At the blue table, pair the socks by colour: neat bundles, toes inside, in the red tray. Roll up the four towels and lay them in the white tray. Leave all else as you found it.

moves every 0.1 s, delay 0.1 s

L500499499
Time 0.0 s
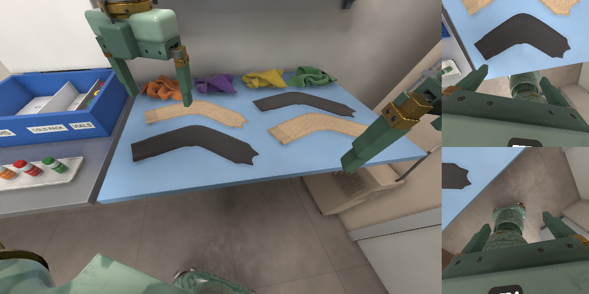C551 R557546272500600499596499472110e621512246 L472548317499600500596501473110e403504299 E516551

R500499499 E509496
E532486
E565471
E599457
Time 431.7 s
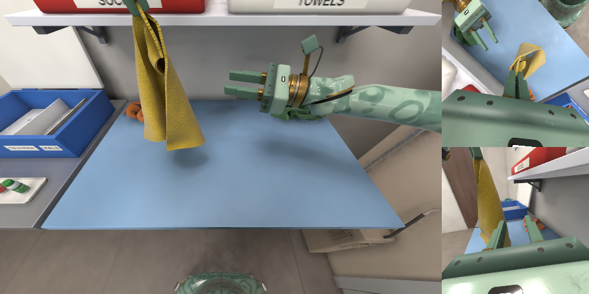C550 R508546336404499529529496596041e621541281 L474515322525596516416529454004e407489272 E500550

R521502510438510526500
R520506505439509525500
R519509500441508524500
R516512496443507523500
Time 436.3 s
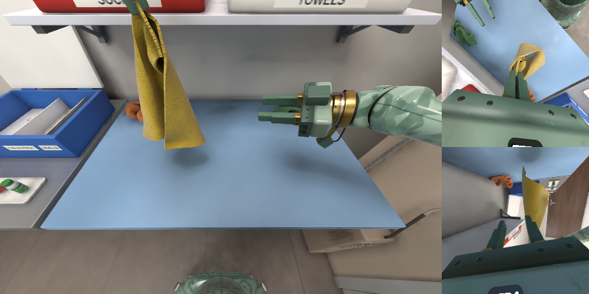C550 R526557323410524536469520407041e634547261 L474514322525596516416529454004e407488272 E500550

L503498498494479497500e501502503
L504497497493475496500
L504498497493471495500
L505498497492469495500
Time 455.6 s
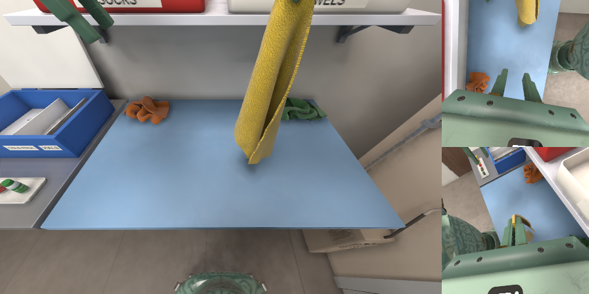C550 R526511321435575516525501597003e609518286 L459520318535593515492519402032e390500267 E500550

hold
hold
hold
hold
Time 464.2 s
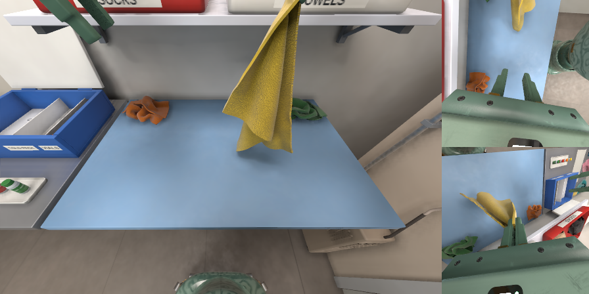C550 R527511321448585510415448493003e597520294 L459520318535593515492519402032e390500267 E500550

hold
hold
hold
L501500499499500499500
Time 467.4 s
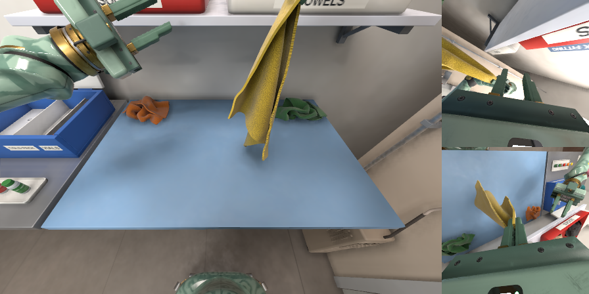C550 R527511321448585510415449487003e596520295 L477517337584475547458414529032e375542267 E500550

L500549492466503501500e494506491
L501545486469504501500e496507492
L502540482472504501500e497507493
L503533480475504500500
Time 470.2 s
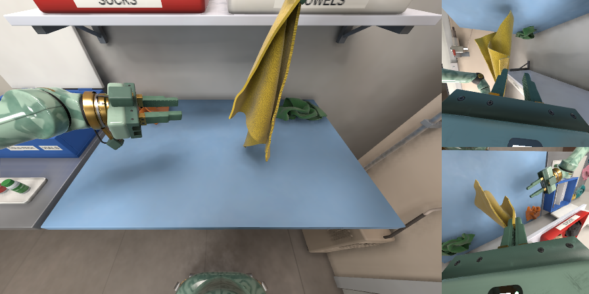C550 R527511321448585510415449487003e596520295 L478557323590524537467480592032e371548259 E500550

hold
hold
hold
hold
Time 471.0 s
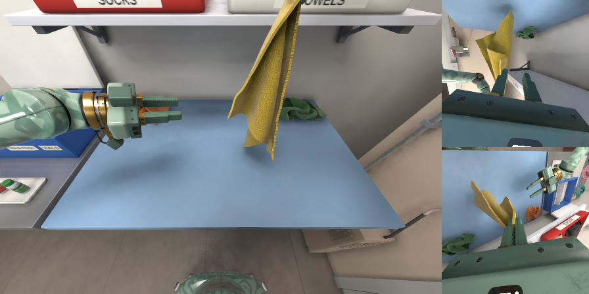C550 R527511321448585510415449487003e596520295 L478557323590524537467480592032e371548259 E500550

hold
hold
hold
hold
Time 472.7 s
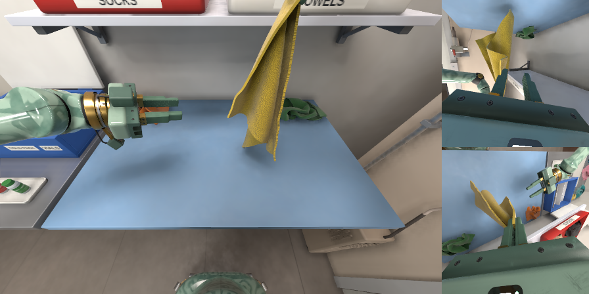C550 R527511321448585510415449487003e596520295 L478557323590524537467480592032e371540260 E500550

Le502487501
L509499498497498500500
L524499495493494500503
L534498493491492501500
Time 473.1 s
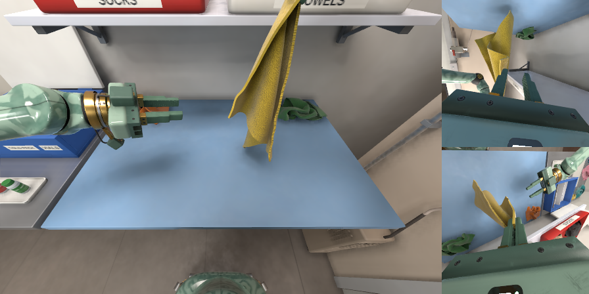C550 R527511321448585510415449487003e597520295 L480557323589525537466481592032e372533261 E500550

L534498492490491501500
L533499492490490501500
L533499492490490501500
L529501497493493501500
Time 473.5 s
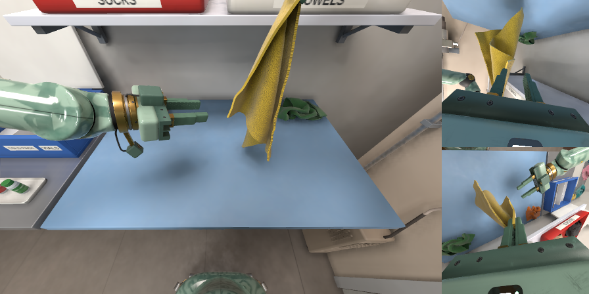C550 R527511321448585510415449487003e596520295 L494556320584531544455494589035e390504271 E500550

L523504503
L519506508499499500500
L517507509
L518507509
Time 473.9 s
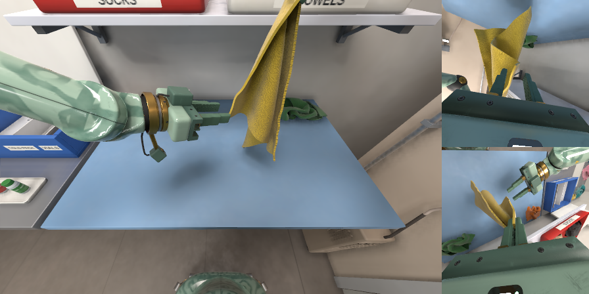C550 R527511321448585510415449487003e596520295 L504557320581534547450500587035e406494277 E500550

L518506509
L512505507
L505502503
hold
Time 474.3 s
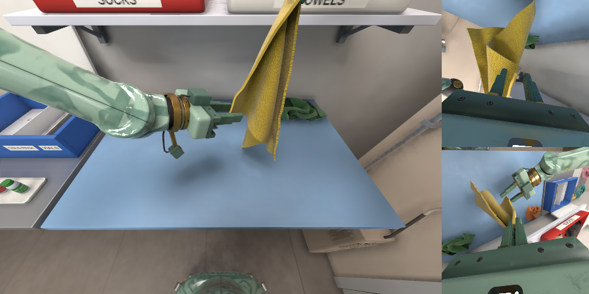C550 R527511321448585510415449487003e596520295 L512561324581535547450500586035e413495283 E500550

hold
L500499499
hold
hold
hold
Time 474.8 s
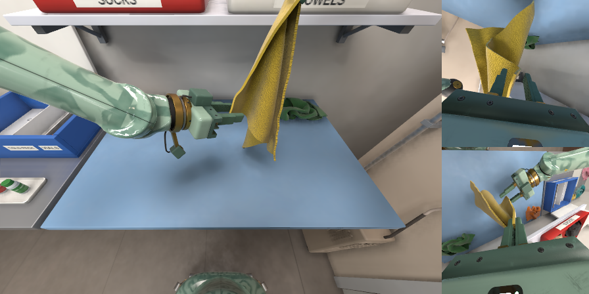C550 R527511321448585510415449487003e596520295 L512561325581535547450500586035e414496283 E500550

hold
hold
hold
hold
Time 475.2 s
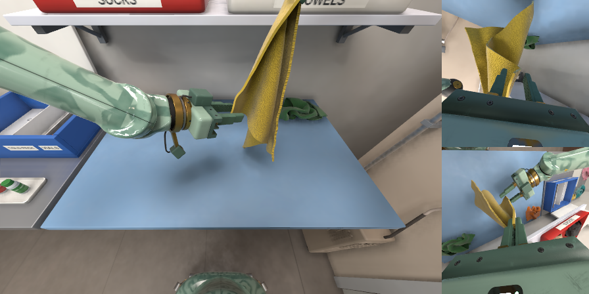C550 R527511321448585510415449487003e596520295 L512561325581535547450500586035e414496283 E500550

hold
hold
hold
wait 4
L500499499500500500465
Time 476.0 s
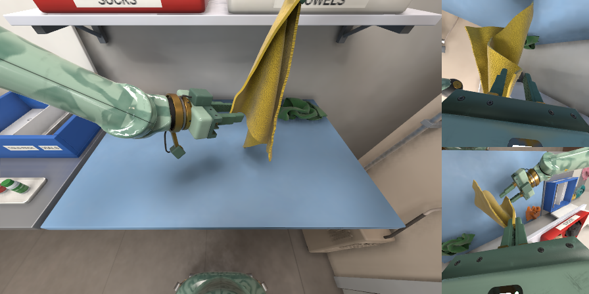C550 R527511321448585510415449487003e596520295 L512561325581535547450500586035e414496283 E500550

hold
hold
hold
hold
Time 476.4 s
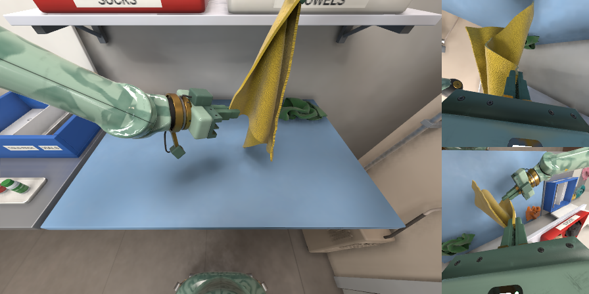C550 R527511321448585510415449487003e596520295 L512561324581535547450500586003e414495283 E500550

hold
hold
hold
L499499499
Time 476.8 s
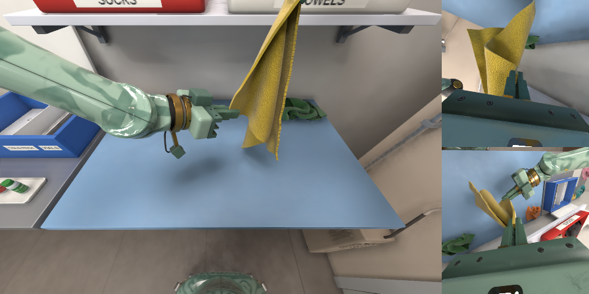C550 R527511321448585510415449487003e596520295 L512561324581535547450500586003e414495283 E500550

R501499497498503500500 L494497498501501503500
R503499495496507501500 L489494496503502506500
R505499493495510501500 L486492493503503508500
R505499493495512502500 L484490492503504509500
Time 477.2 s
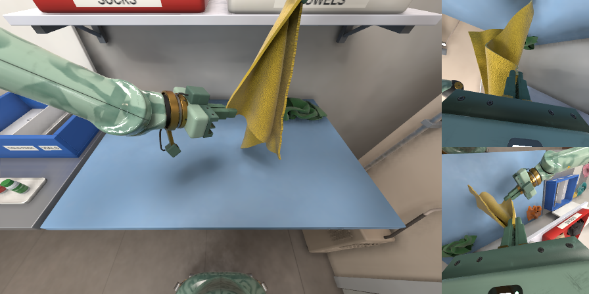C550 R528511320448585510415448493003e598519294 L510560324580537547451497587003e412493280 E500550

R505499493494513502500 L481488491503505510500
R505500492493514502500 L480487491503505511500
R505501491492515502500 L480485490504506512500
R505502491492516502500 L481484489504507512500
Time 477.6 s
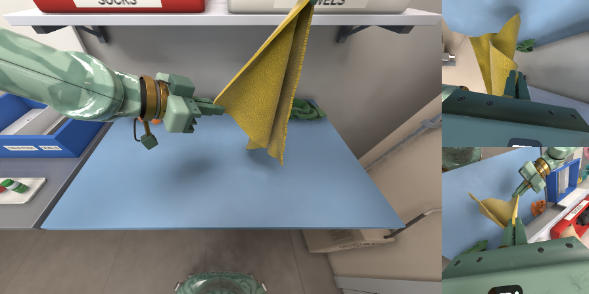C550 R530511317448584512417447513003e602518291 L502555320578546543458486590003e407487270 E500550

R504502493493513502500 L485487490502507509500
R502502495495510502500 L488490493501505507500e486501487
R502502496496508501500 L490491496502503506500e485506492
R502501496496507501500 L490491496502503506500e482511495
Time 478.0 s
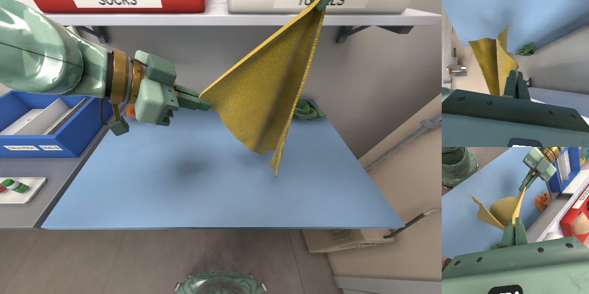C550 R531512315448584514422446533003e606518288 L496550317575554539468478592003e401485261 E500550

R502502494495510502500 L488488494502504507500e478517496
R502504493493514503500 L484484491502507510500e474521495
R502506491491517503500 L482480489503508512500e474523496
R501507491491517503500 L482478487503509512500e479522498
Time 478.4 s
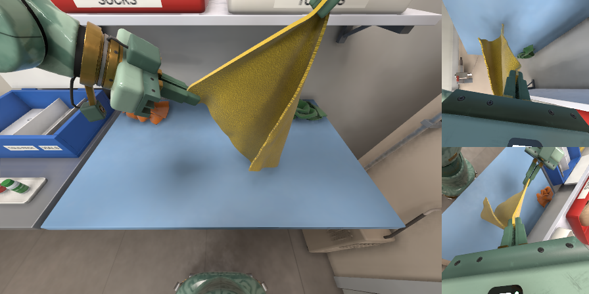C550 R532514312448584516431448550003e609518286 L489545315570562536477471593003e392491258 E500550

R500507491491517503500 L482478487503510512500e486517499
R499507492491517503500 L484479488502510512500e492510500
R499507492492516503500 L486479489502509511500e497505501
R499508492492516503500 L487479489502509511500e499503502
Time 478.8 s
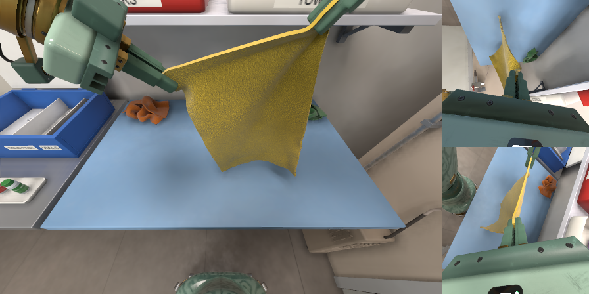C550 R532517309448583517446452569003e613517282 L483536310564570531493465593003e385498257 E500550

R498508493493515503500 L488480490501509510500e501501503
R498507494494513503500 L490482491501509509500e502500504
R498506495494512502500 L492484492501508508500e502500505
R499505495494511501500 L493486492501507507500e503501507
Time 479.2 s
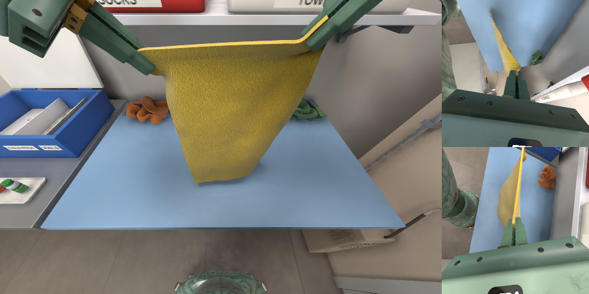C550 R530520306447583520466458584003e615517280 L478528307557578526510463592003e385499258 E500550

R500503497496507501500 L494489495500505505500e502501505
R501502499499504500500
R502501500 L499498499
hold
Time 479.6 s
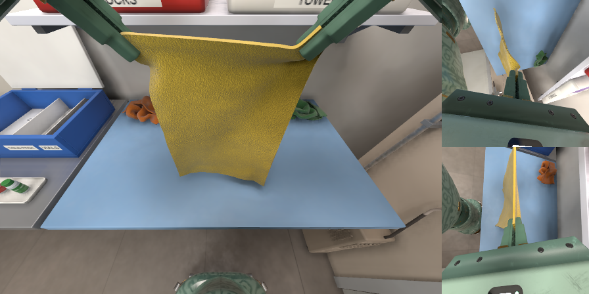C550 R529522304447582521478463590003e616517279 L475522304552583522521463591003e386499260 E500550

hold
hold
hold
hold
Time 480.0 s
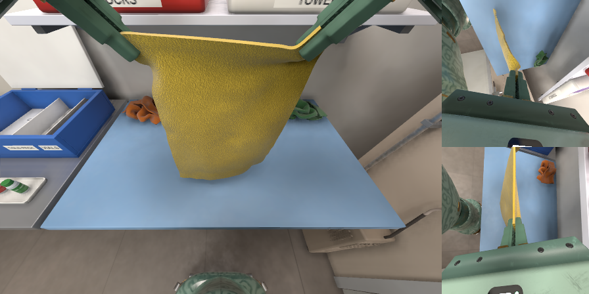C550 R529522304447582521479463590003e616517279 L476522304552583522521463591003e386499260 E500550

hold
hold
hold
hold
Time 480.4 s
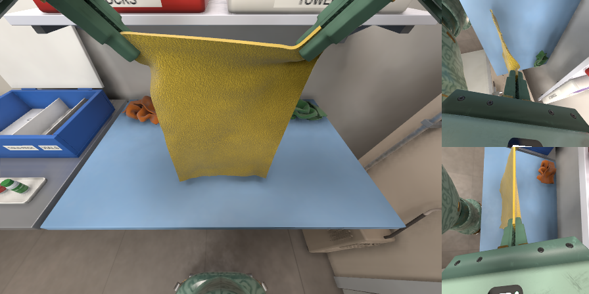C550 R529522304447582521479463590003e616517279 L476522304552583522521463591003e386499260 E500550

hold
hold
hold
hold
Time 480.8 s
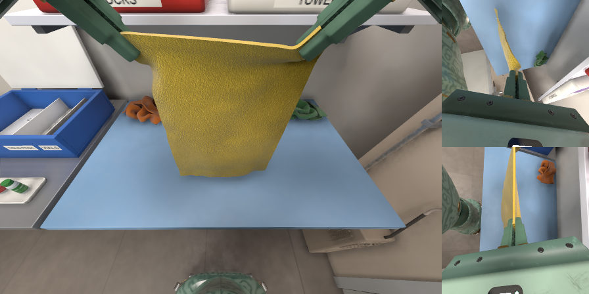C550 R529522304447582521479463590003e616517279 L476522304552583522521463591003e386499260 E500550

hold
hold
hold
hold
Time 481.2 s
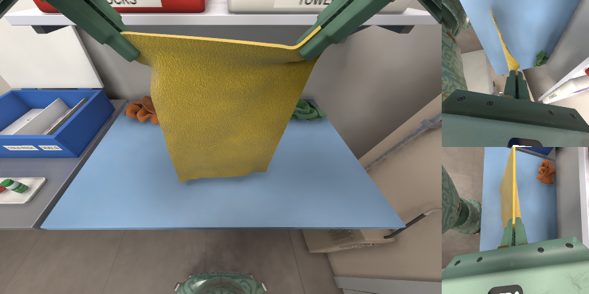C550 R529522304447582521479463590003e616517279 L476522304552583522521463591003e386499260 E500550

hold
hold
hold
hold
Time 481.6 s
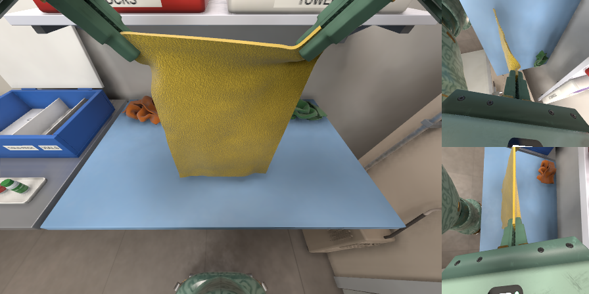C550 R529522304447582521479463590003e616517279 L476522304552583522521463591003e386499260 E500550

hold
hold
hold
hold
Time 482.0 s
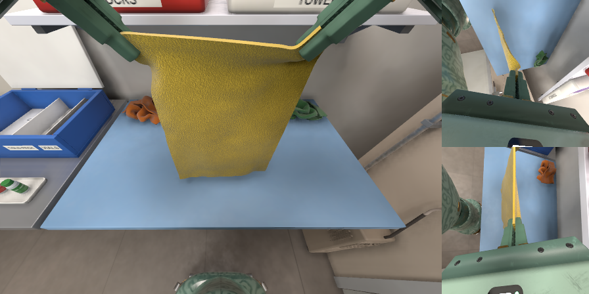C550 R529522304447582521479463590003e616517279 L476522304552583522521463591003e386499260 E500550

hold
hold
hold
hold
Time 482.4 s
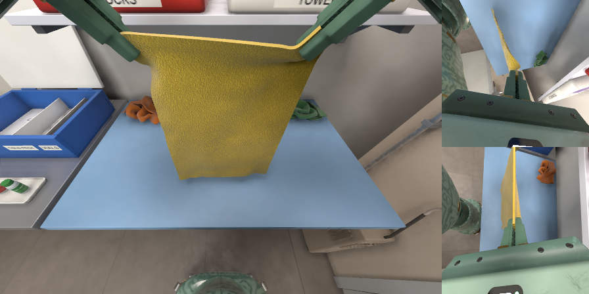C550 R529522304447582521479463590003e616517279 L476522304552583522521463591003e386499260 E500550

hold
hold
hold
hold
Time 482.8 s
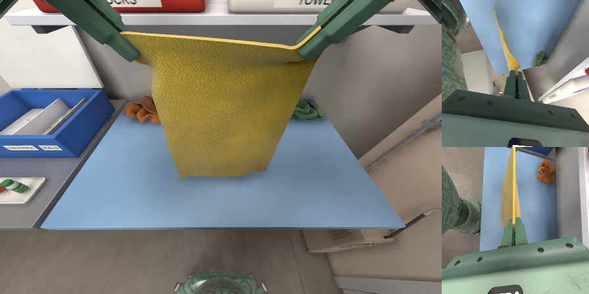C550 R529522304447582521479463590003e616517279 L476522304552583522521463591003e386499260 E500550

R502500501 L499500500
R500505505 L501505504501499500500e500504506
R499511511501501498500 L503511509501498500500e500509512
R499520518502502498500 L503520516502498499500
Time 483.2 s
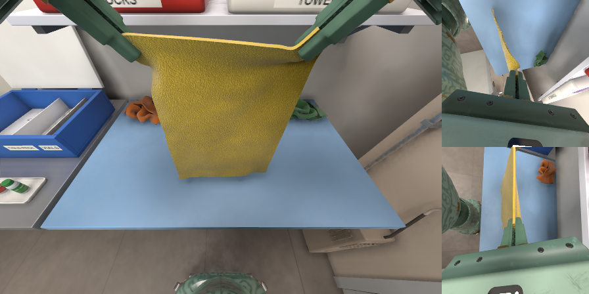C550 R528523304447582521479463590003e616517280 L476523305552583522520463591003e386499261 E500550

R500529522503503499500 L502528521502498499500
R501538526504504501500 L501537526503497498500
R501545529505504502500 L500545528505496498500e496518510
R501549529505504501500 L500549529505496498500e496518510
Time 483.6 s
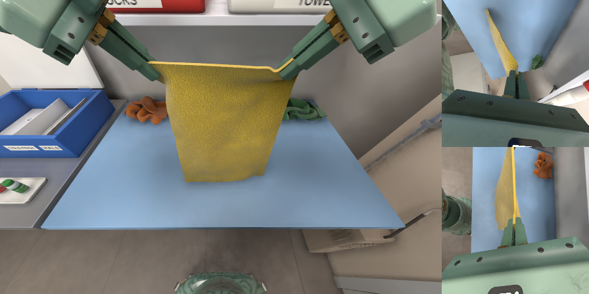C550 R528535314448582526482460590003e617525282 L476535313552581527516460590003e385505266 E500550

R501550528505504501500 L500550528505496498500e498519512
R501550528505504502500 L500550527505496498500
R501550529505505502500 L500550528505496497500
R501550530505505502500 L500550529505496497500
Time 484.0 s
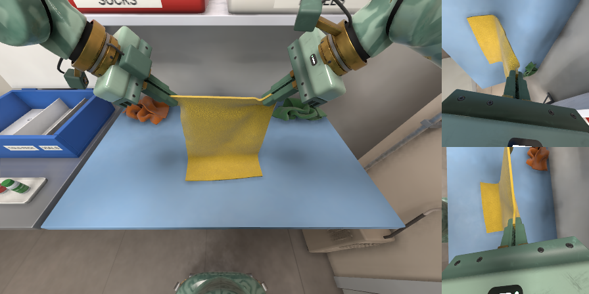C550 R528556326448578534488454588003e618541283 L476556326552578535510454588003e384514272 E500550

R501550531505504501500 L500549529505496497500
R501550531505503501500 L501549529504497498500
R501548531e494527500 L501548531503498499500
R501541537502502500500 L500541537
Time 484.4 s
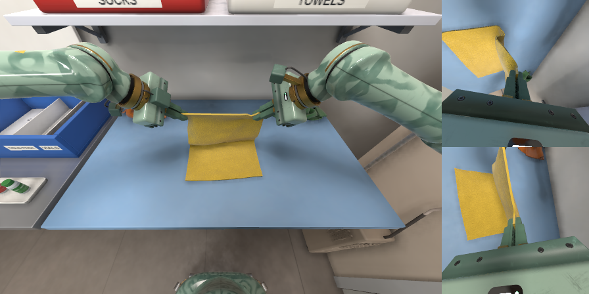C550 R528574337448575540493449586003e617555283 L476574336553574542505449586003e386524279 E500550

R501534544 L500533543
R501528548 L500527548
R501526550 L501525551
R501525552 L500523552501499499500
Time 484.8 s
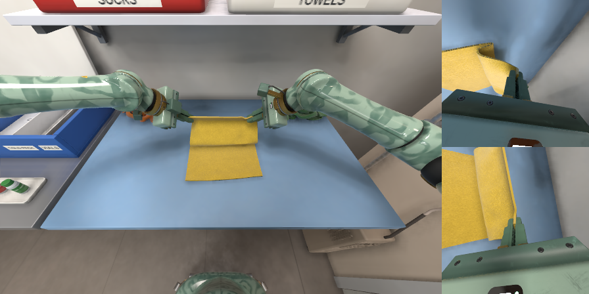C550 R527591356448574542495448585003e610563287 L476591356552574543504448585003e393533288 E500550

R501525552 L500523552
R501525551 L500524552
R501525549 L501524550
R501520540 L501519540502499500500
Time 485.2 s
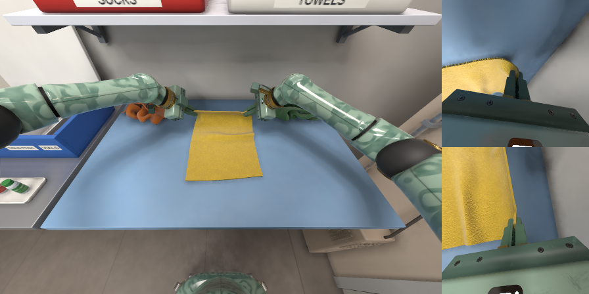C550 R527602378447574542495448585003e596567294 L476602377553574542503449586003e406545297 E500550

R501513528 L500512528
R501505514 L500505515
R501502504500500499500 L501501505
hold
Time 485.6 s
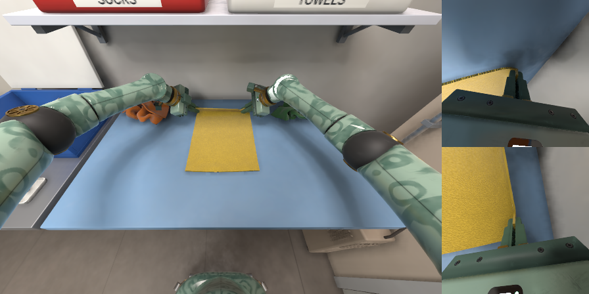C550 R527608390448574543496447585003e582567299 L476608390553573543503448585003e419553301 E500550

hold
R501500499500500500521 L500499500500500500521
hold
hold
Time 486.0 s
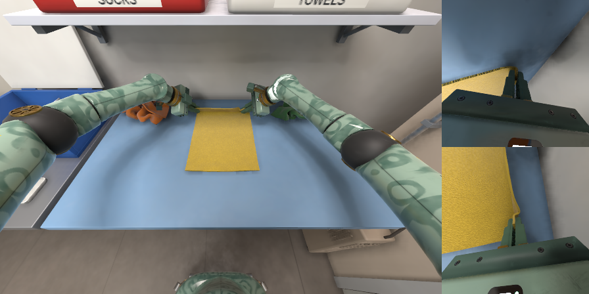C550 R528608391448574542495448585011e582567300 L476608390552573544503447585020e419553301 E500550

hold
R500499500500500500505 L500499499501500500504
R501494500 L499494500
R503488500500500500504 L496487500500500500504
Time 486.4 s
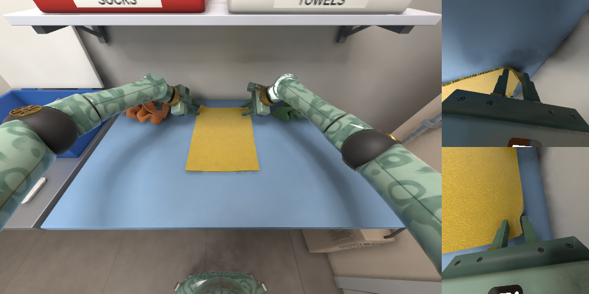C550 R528608391448574543495447585028e582567300 L476608390552573544503447585028e419553301 E500550

R510478494 L490477493
R515471486500502501500 L486472485e473479492
R510477482494509505500 L490477482499500498500e475483491
R502488482488516510506 L498488481497501495506e482493492
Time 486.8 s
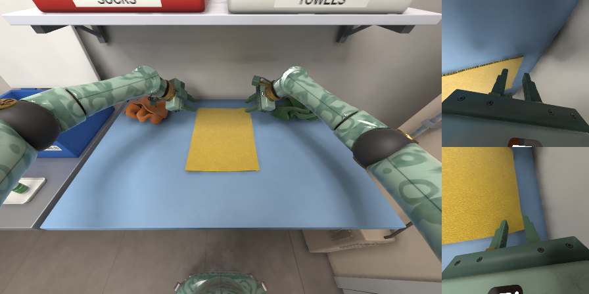C550 R532600388448574543497447585032e589564298 L472600388552573544503447585032e412548299 E500550

R497495481483522514500 L503495481496501494500
R496495478480526517504 L504495478495500493504
R496494475477529519500e520496492 L505493474495500492500
R496494473475531521504 L505494472494501492504
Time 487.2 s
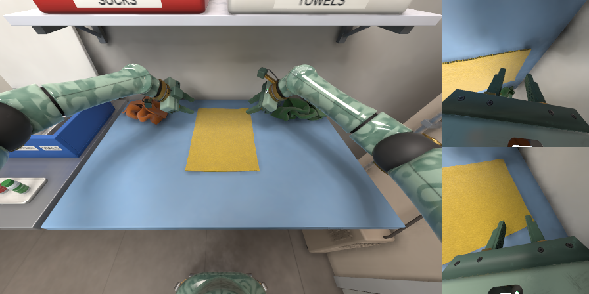C550 R532597381448574543526466590042e597564295 L472597381557571541499450587042e405546296 E500550

R495494471473532523500 L505495472494501492500
R495494469470533524505 L506495470493501491505
R495495468467534526500 L506495468493501490500
R494497467465535527505 L506497467492501490505
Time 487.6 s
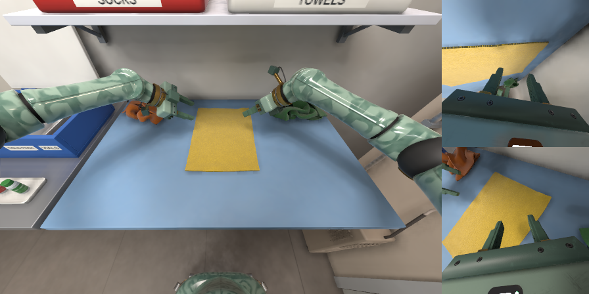C550 R530594368444572540572519567051e605562290 L475594368566566534493459591051e397546291 E500550

R494499466464534527500 L506499467492501491500
R494500466462532527505 L507500466492501491505
R495502467460531526500 L507501466492502491500
R495503467459529526504 L506504467491502491504e488507488
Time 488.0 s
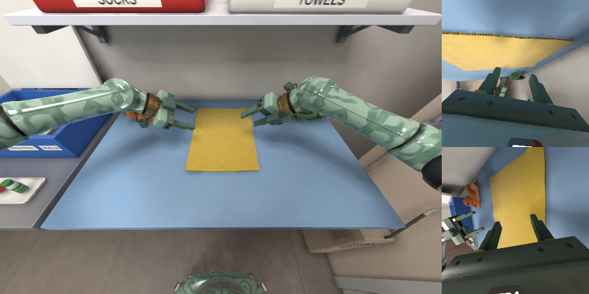C550 R527593354435568534573568503061e613563284 L477593354575560527489471595061e390549285 E500550

R495504467459527525500e515500485 L506505469492502491500
R495506468458524523504 L506506469492502492504
R495505470459522521500 L506506470492502493500
R495506472460519520503 L505507472492502493504
